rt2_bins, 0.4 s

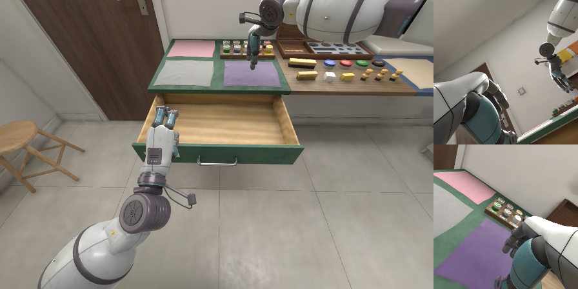R 978 -141 896, 3 1 -100, 100 0 3, 50, tips 21 23 153, 30 93 155, 6 93 155. L 602 140 867, 93 -1 -36, -36 -1 -93, 50, tips 21 -23 153, 30 -93 155, 6 -94 154. Base. Camera 252 2 1223, 62 1 -79, 2 -100 0

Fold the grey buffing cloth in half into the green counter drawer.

0 138 156 123 128 128 128 147 128 128 128 128 128 128 128 128 128 191 147 127 128 175 127 148 128 128 128 128 128 128 128 128 128 128 128 128
